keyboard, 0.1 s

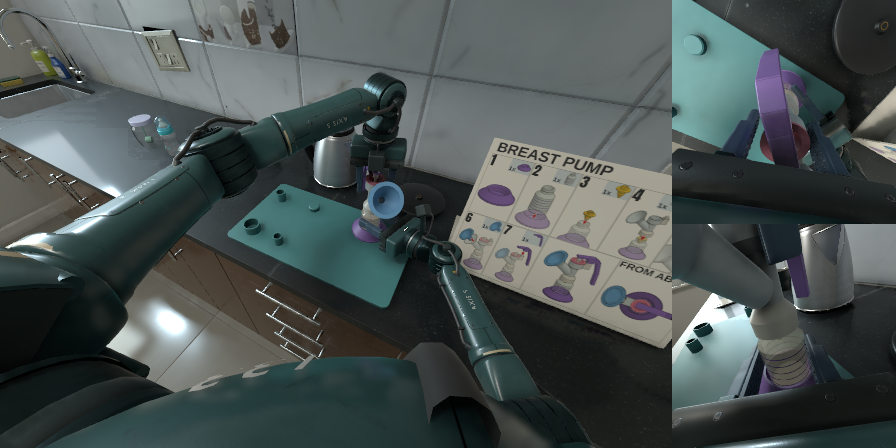R 92 474 481, -67 13 73, 74 1 67, 47. L 90 378 484, 2 100 1, 98 -2 -19, 56. Base. Head 19 46. Camera 528, 0 72 70, 100 0 0

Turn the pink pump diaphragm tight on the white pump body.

R> x9 L> x35
